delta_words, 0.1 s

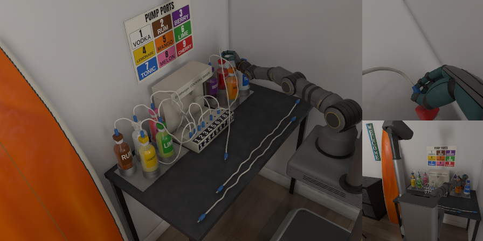R 143 823 1601, -92 8 39, 35 -27 90, 7, tips 17 31 104, 22 52 106, 4 51 106. Base. Camera 1072, -7 62 78, 99 11 0

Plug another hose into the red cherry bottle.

R down 17 tipaway 1 tipright 2 close 7t498519492i496487496m500487495 B500500500
